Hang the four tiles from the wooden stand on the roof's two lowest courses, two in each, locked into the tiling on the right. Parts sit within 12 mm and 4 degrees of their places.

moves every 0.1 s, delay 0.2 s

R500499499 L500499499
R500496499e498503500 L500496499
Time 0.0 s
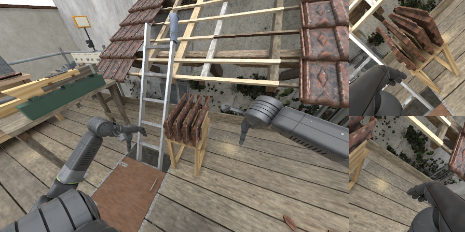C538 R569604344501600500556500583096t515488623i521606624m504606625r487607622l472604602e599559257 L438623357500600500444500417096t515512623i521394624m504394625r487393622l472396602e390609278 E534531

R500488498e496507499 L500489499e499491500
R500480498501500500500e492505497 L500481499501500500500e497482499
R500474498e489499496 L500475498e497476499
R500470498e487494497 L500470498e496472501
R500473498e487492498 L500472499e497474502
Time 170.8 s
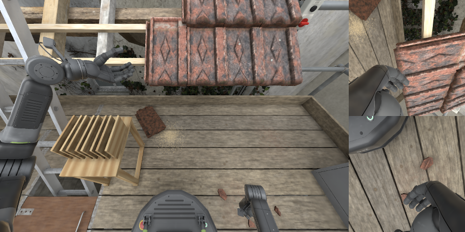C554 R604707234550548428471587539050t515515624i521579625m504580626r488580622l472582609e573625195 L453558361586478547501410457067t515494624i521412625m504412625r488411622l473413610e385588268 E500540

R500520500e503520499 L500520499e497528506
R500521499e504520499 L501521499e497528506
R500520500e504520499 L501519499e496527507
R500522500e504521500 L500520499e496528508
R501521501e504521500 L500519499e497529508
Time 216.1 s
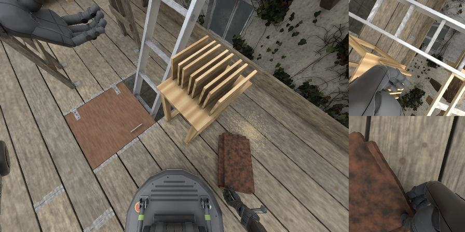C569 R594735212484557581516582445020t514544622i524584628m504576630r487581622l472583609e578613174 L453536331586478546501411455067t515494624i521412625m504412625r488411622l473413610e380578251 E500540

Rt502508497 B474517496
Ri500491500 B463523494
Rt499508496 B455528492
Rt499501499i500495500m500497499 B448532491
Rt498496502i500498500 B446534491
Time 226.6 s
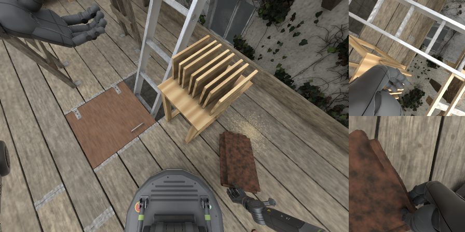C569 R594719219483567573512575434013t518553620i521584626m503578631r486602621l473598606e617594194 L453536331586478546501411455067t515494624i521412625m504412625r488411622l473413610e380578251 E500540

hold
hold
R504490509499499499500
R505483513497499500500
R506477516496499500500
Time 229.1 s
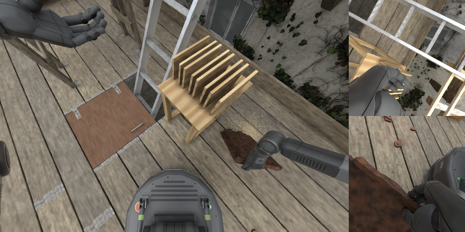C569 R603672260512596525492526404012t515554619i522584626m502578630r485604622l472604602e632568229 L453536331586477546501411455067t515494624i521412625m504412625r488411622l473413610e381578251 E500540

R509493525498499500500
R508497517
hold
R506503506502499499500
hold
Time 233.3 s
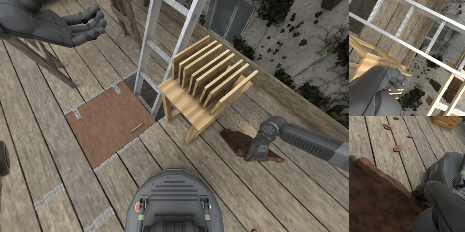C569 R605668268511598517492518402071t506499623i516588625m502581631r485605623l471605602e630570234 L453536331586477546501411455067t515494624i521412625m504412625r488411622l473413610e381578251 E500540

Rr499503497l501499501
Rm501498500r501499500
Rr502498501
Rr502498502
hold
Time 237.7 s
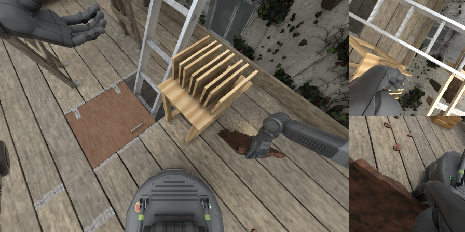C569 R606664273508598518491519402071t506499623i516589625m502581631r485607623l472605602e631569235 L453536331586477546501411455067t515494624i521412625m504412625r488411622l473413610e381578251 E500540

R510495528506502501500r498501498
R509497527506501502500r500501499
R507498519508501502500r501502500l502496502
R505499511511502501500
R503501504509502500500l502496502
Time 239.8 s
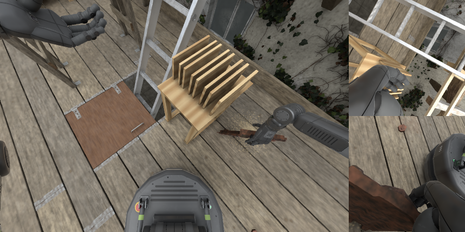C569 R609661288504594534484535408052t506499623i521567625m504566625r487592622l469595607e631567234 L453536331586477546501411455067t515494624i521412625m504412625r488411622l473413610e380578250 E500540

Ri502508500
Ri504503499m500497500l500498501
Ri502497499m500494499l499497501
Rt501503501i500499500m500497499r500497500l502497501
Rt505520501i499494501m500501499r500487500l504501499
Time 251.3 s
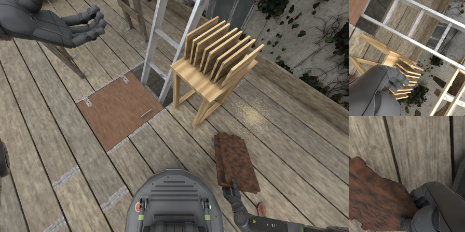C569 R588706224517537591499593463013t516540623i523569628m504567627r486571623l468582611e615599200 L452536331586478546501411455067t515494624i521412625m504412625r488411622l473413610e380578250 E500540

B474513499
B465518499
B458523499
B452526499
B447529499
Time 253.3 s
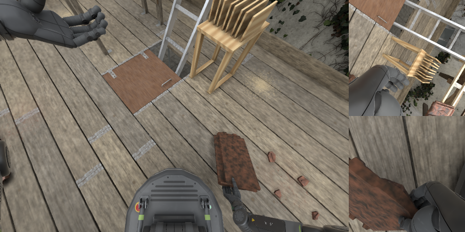C569 R589706226518535592501593464013t516540623i523569628m504567628r487571623l469582611e615600202 L453537331586477546501411455067t515494624i521412625m504412625r488411622l473413610e381579252 E500540

hold
hold
hold
hold
hold
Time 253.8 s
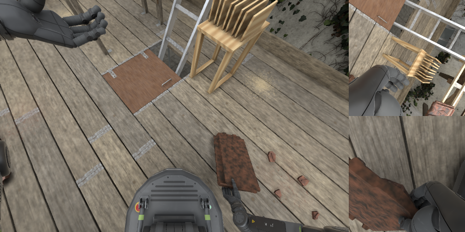C569 R588706225517536592500593463013t516540623i523569628m504567627r487571623l468582611e614600200 L453537331586477546501411455067t515494624i521412625m504412625r488411622l473413610e381579251 E500540

hold
hold
hold
R502491506497500501500
R503481513494500501500
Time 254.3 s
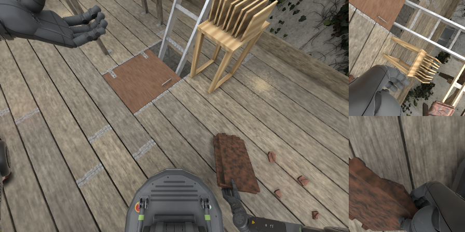C569 R588706224517537591500593463013t516540623i523569628m504567627r487571623l468582611e614600200 L453537331586477546501411455067t515494624i521412625m504412625r488411622l473413610e381579251 E500540

R504473520492500502500
R506470524492501503500
R508468528491501504500
R509467532490501504500
R509467535490501503500
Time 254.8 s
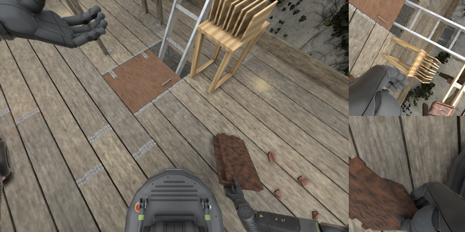C569 R588697229516547587499588452013t516540623i523569628m504567627r487571623l468582611e622592204 L453537331586477546501411455067t515494624i521412625m504412625r488411622l473413610e381579251 E500540

R509469536490501503500
R510470538490501503500
R511472539490501502500
R512473540491501502500
R513475541491501502500
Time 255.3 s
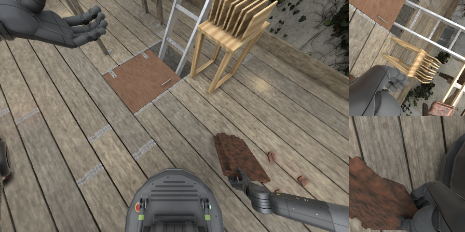C569 R590682243514565575496576435013t516540623i522569628m504567627r486571623l467581611e631576214 L453537331586477546501411455067t515494624i521412625m504412625r488411622l473413610e381579251 E500540

R513477542491501502500
R513479544491501502500
R513481544491501502500
R514482544491501502500
R514485544491501502500
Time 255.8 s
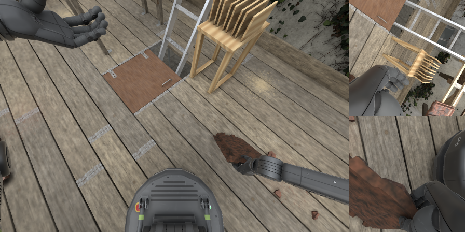C569 R593670260511579561493562422013t516540623i522569628m504567627r486571623l467580611e635566221 L453537331586477546501411455067t515494624i521412625m504412625r488411622l473413610e381579251 E500540

R514487544491501502500
R514488545492501501500
R514490544492501501500
R513492543492500501500
R513494542492500501500e487511529
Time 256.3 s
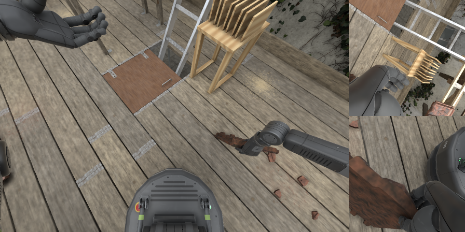C569 R597663279508589544490545411013t516539623i522569628m504567627r486570623l467580612e633567230 L453537331586477546501411455067t515494624i521412625m504412625r488411622l473413610e381579251 E500540

R512496538493501501500e487509529
R512497534494501501500
R510499528495500501500
R509499524497500500500
R507500515
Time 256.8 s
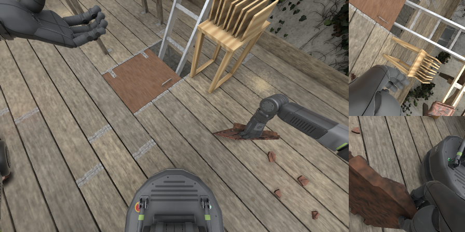C569 R600659296505596528489528405014t517539623i522569628m504567627r486570623l467579612e626573244 L453537331586477546501411455067t515494624i521412625m504412625r488411622l473413610e381578251 E500540

R506500506501501499500
hold
hold
hold
R496500503502500496500
R488500505501501494500
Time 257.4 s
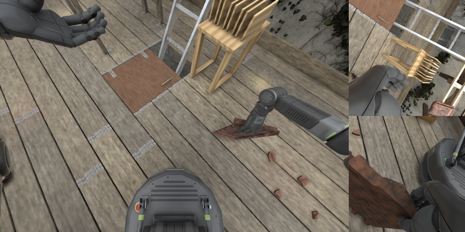C569 R601659301504597524488524404014t517539623i522569628m504567627r486570623l467578612e622575249 L453536331586477546501411455067t515494624i521412625m504412625r488411622l473413610e381578251 E500540

R485500506500505495500
R485499505501510498500
R490500503501514499500
R493500502501516499500
R494500502501518500500
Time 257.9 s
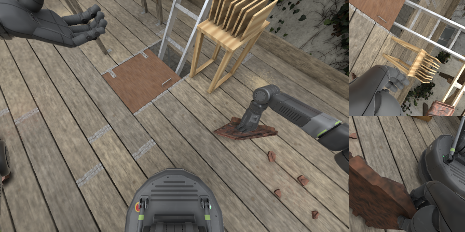C569 R597659302511597522483523404014t518539624i523569628m504566627r487569622l468578612e619577252 L453536331586477546501411455067t515494624i521412625m504412625r488411622l473413610e381578251 E500540

R494500501501519500500
R494500501502519500500
R494500502502520500500
R495500502501520501500
R496500502501521501500
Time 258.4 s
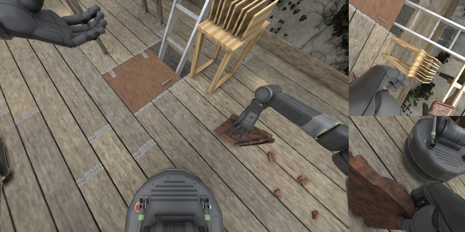C569 R595659302517597517455523413013t519539624i523569628m504566627r487569622l468578612e619578252 L453536331586477546501411455067t515494624i521412625m504412625r488411622l473413610e381578251 E500540

R496500502501521501500
R495500503501521501500
R496500503501521501500e503497496
R496500503501521501500
R496500502501520500500
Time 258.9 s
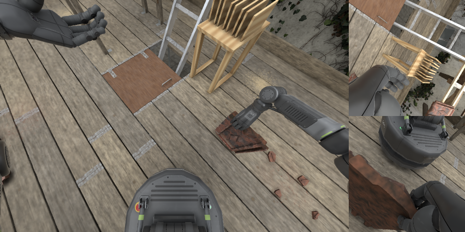C569 R593659301520597509428521434013t519539624i523569628m504566627r487569622l468578612e621579249 L453536331586477546501411455067t515494624i521412625m504412625r488411622l473413610e381578251 E500540

R496500503501520501500
R497500503502521501500
R497500503502521501500
R497500502501521501500
R497500503501521501500
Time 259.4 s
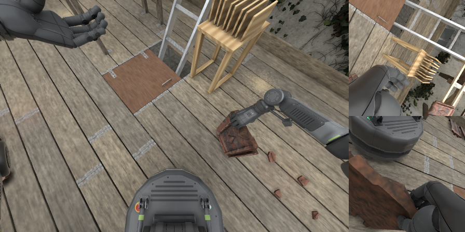C569 R592659301521598502409520463013t518539624i523569628m504566627r487569622l468578612e623578245 L453537331586477546501411455067t515494624i521412625m504412625r488411622l473413610e381579251 E500540

R497500503501521501500
R497500503501521501500
R497499503501521500500
R497499504502521500500
R497500504502521501500
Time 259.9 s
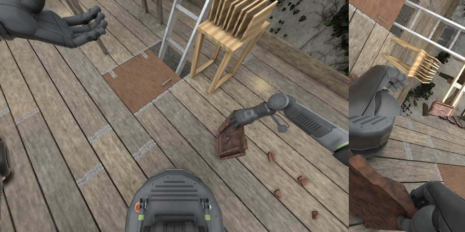C569 R590659301519598495402519497013t518539624i523569628m504566627r487569622l468578612e625577241 L453537331586477546501411455067t515494624i521412625m504412625r488411622l473413610e381579251 E500540

R497499505501521501500
R497499505501521500500e504495496
R497499505501521500500e504494496
R498499505501521500500
R498499505501521501500
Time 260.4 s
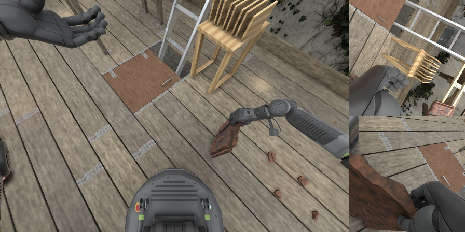C569 R587659302516598489407518532013t519539624i523569628m504566627r487569622l468578612e628575237 L453537331586477546501411455067t515494624i521412625m504412625r488411622l473413610e381579251 E500540

R498499505501521501500
R499499506501521500500
R499499506501521500500
R500499506501521501500
R500499506501521501500
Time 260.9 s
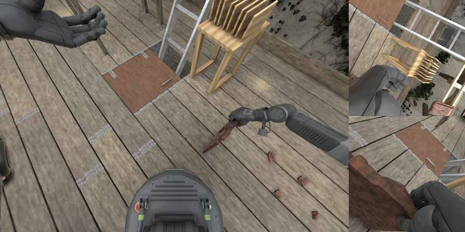C569 R585659303511598485424518562013t519539624i523569628m504566627r487569622l469578612e629574234 L453537331586477546501411455067t515494624i521412625m504412625r488411622l473413610e381579251 E500540

R500499506501521500500
R500499506500521500500
R501499506500520501500
R502499506501521501500
R502499505501521501500
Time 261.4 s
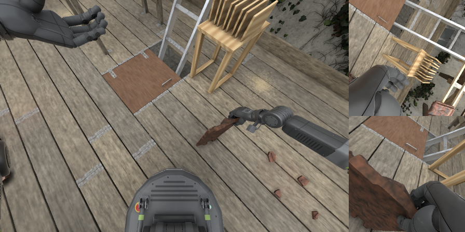C569 R583659305505598483450517585013t519539624i523569628m504566627r487569622l469578612e629574233 L453537331586477546501411455067t515494624i521412625m504412625r488411622l473413610e381579251 E500540

R502499505500521501500
R502499506500521500500
R502499505500521500500
R503499505500521501500
R504499505500521501500e497506501
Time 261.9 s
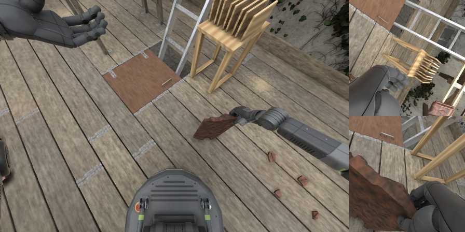C569 R582659308498599483483516597013t519539624i523569628m504566627r487569622l469578612e628578231 L453537331586477546501411455067t515494624i521412625m504412625r488411622l473413610e381579251 E500540

R504499505500520501500
R504499504500519501500
R504499504500518501500
R504499503500518500500
R503499502501517500500
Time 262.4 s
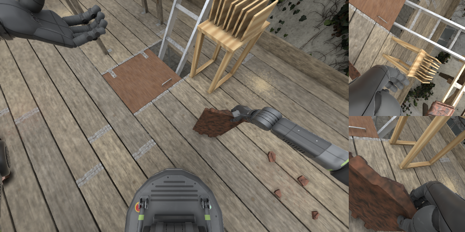C569 R582659310491599485516516597013t519539624i523569628m504566627r487569622l469578612e626582232 L453537331586477546501411455067t515494624i521412625m504412625r488411622l473413610e381578251 E500540

R497499500501514499500
R492500500500511497500
R485501501500507496500
R484501501500503495500
R489501500
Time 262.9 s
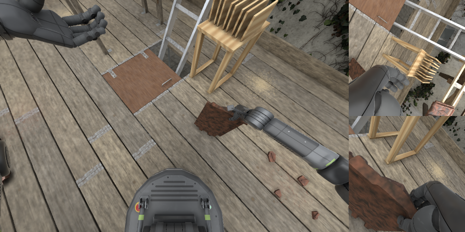C569 R581659312490599489541514590013t519539624i523569628m504566627r487569622l469578612e622588233 L453536331586477546501411455067t515494624i521412625m504412625r488411622l473413610e381578251 E500540

hold
hold
R495501501
hold
R494502501r499500500
Rr500497500 B501500500
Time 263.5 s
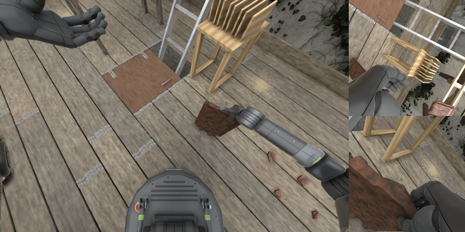C569 R578659312495599490544512589013t517539624i522568627m504565627r486569622l468578612e619591235 L453537331586477546501411455067t515494624i521412625m504412625r488411622l473413610e381579251 E500540

R492503500 B502500498
R491503500499498501500 B503500497
R490503499 B504500496
R489503498 B504500495
R487503498500498501500 B505500494
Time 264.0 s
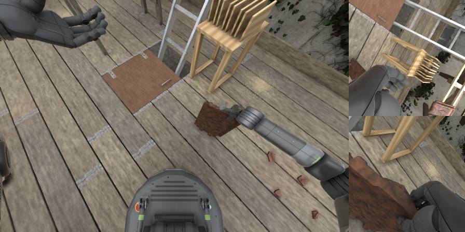C569 R577659312495599489544512589013t517538624i522567627m504565627r486567623l468578612e619591236 L453537331586477546501411455067t515494624i521412625m504412625r488411622l473413610e381579251 E500540

R486503497500497501500 B506500493
R485503497 B508500492
R485504497499497501500 B508500491
R484504497499496501500 B509500490
R482504495 B509500489
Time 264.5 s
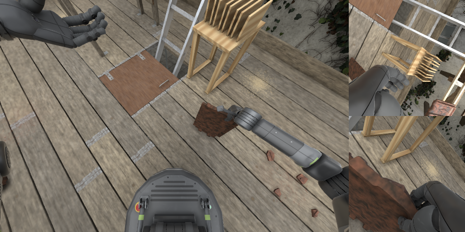C569 R574659311496599489542511590013t517538624i522567627m504565627r486567623l468578612e618592236 L453537331586477546501411455067t515494624i521412625m504412625r488411622l473413610e380579251 E500540

R481504495500497502500 B510499488
R480504494500496502500e495505504 B511499488
R481505495499496501500 B512500487
R480504494499496501500 B513500486
R478504493499495502500r500497499 B513500485
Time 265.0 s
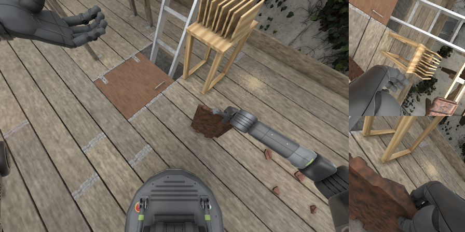C569 R568659309496599489539511592013t517538624i522567627m504565627r486567623l468577612e617593236 L453536331586477546501411455067t515494624i521412625m504412625r488411622l473413610e380579251 E500540

R478505492500495502500r500495499 B513500484
R477505492500495501500r500494499 B514500483
R477505491499496501500r500494499 B515500483
R477505491499495502500 B516500483
R477505490499495502500 B516499482
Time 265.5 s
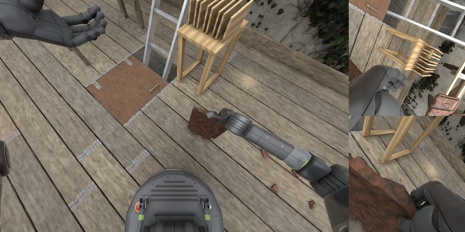C569 R561658305497599489533511594013t516538624i522567627m504565627r486564622l468577612e615595237 L453536331586477546501411455067t515494624i521412625m504412625r488411622l473413610e380578251 E500540

R475505489499495501500 B516499482
R475505489499495501500 B516500481
R475505489499495501500 B516500481
R475506488499495502500 B517500480
R476506487499494502500e491507502 B518500480
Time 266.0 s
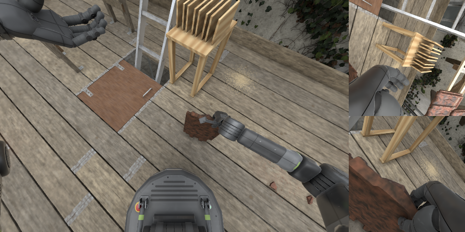C569 R553658301498599489527511596013t516538624i522567627m504564627r486563622l468577612e612599237 L453536331586477546501411455067t515494624i521412625m504412625r488411622l473413610e380578251 E500540

R476506486499494501500e491507503 B518500479
R475506486499495501500 B518499480
R475506486499495502500 B517499480
R475506486499494502500 B518499480
R475506485499494501500 B518500479
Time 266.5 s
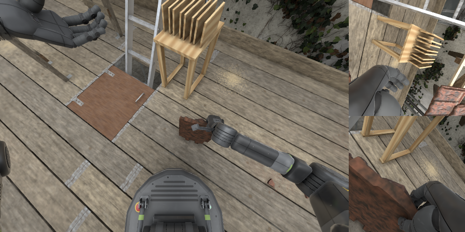C569 R544658296499599489520511597013t516537624i522567627m504564626r486562622l468577612e609601237 L453537331586477546501411455067t515494624i521412625m504412625r488411622l473413610e380579251 E500540

R476506485499494501500 B518500479
R476506484498495501500 B518500479
R475506485498495501500 B518499478
R475506484499494501500 B518500479
R477506483499494501500 B517500481
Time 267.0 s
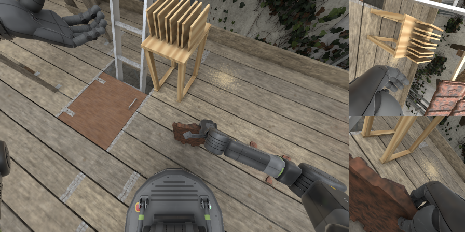C569 R534658290499599489513511599013t516537624i522566627m504564626r486562622l468577612e603605238 L452536331586478546501411455067t515494624i521412625m504412625r488411622l473413610e379579251 E500540

R478506482499495501500e490506500 B517500482
R478506483499495501500 B516499481
R479507484498495501500 B516499481
R480507484498495501500 B516500482
R480506483498495502500 B516500482
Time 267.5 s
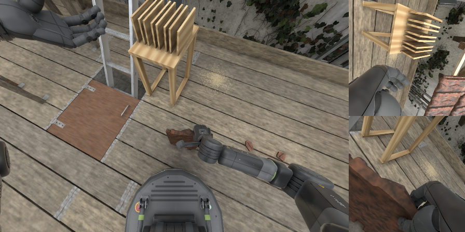C569 R527658283501599489505511599013t516537624i521566627m504564626r486562622l468577612e601608237 L453536331586477546501411454067t515494624i521412625m504412625r488411622l473413610e380579251 E500540

R481507483499495501500 B515500482
R482507484499495501500 B515500483
R482506484498495501500 B514500484
R482506485498495501500 B513499484
R483507485499496501500 B513499485
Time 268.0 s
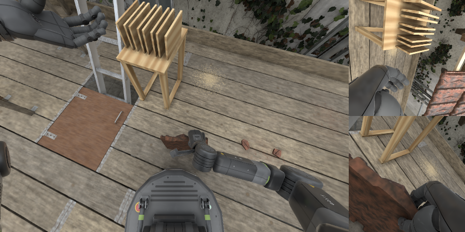C569 R520658277501599489499511599013t516537624i521566627m504564626r486562622l468577612e597611236 L453537331586477546501411455067t515494624i521412625m504412625r488411622l473413610e380579251 E500540

R485507485499496501500 B512500486
R485506485498496501500 B512500487
R486507486498496501500e493505501 B511500487
R486507487498496501500 B510500489
R487507488499496501500 B509500489
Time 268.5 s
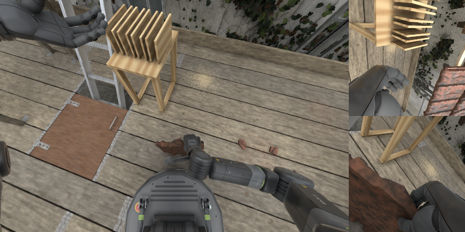C569 R515658271502599489494511599013t516537624i521566627m504564626r486562622l468577612e594613234 L453537331586477546501411455067t515494624i521412625m504412625r488411622l473413610e380579251 E500540

R487506487 B508500490
R489507488498497501500 B508500491
R489507490498497501500 B507500493
R490507491 B506500493
R490507490498497501500 B505500494
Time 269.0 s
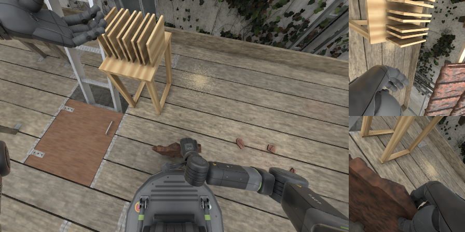C569 R512658266502599489490511599013t516537624i521566627m504564626r486562622l468577612e591615234 L453536331586477546501411455067t515494624i521412625m504412625r488411622l473413610e380578251 E500540

R491507491 B504500495
R491507492 B504500496
hold
R493507494 B502500498
hold
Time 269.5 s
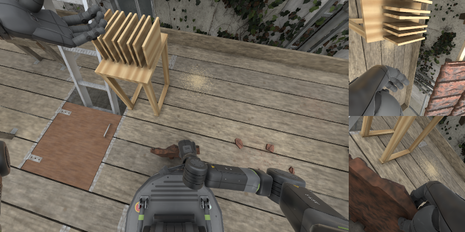C569 R510658264502599489488511599013t516537624i521566627m504564626r486562622l468577612e590615233 L453536331586477546501411455067t515494624i521412625m504412625r488411622l473413610e380578251 E500540

hold
hold
R504500497500500501500 L496520492493500500500t500497500i500503500m500502500r500502500l499498499
R508501494500500502500 L492541484486500499500t500495500i500505500m500505500r500507500l499504499
R508502492500500503500 L490552479482499499500t500495500i500505500r500510500l499506499
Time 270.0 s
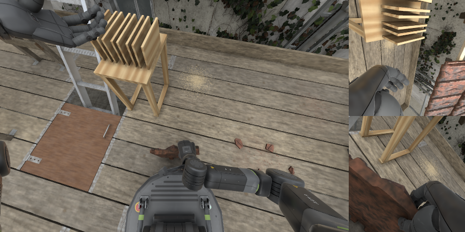C569 R509658264502599489488511599013t516537624i521566627m504564626r486562622l468577612e590616233 L453536331586477546501411455067t515494624i521412625m504412625r488411622l473413610e380578251 E500540

R504501490 L491551478482499499500t500495500i500505500m500505500r500505500l500500499
R502501489500499503500 L491552479482500500500t500495500i500505500m500505500r500504500l500501499
R499500487 L490553481482500500500t500496500i500504500m500505500l500501500
R497499486 L491552481482500499500t500493500i500504500m500501500
R496499486 L491552481482500499500t500499500i500501500m500501500
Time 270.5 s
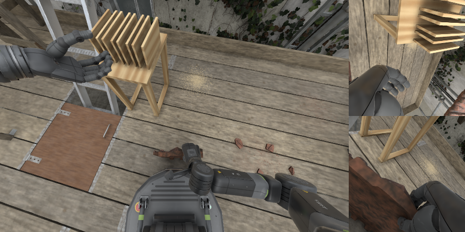C569 R514659260499599490488510599013t517537624i522567627m504564626r486562622l468577612e596613229 L448561322585490552500402482053t515487624i521419625m504419625r488420622l472417609e375581235 E500540

R496499485499499501500l502496500 L491552480482500499500t500495500i500503500m500502500
R496499485499499501500l502495500 L490552481482499500500t500502500i500499500m500501500
R495499485499499501500l503495500e498502497 L490553481482499500500i500499500
R495499486t500523490l503495500 L490553481482500500500
R495499490i500488497r500499500l503495500 L491552481482500499500
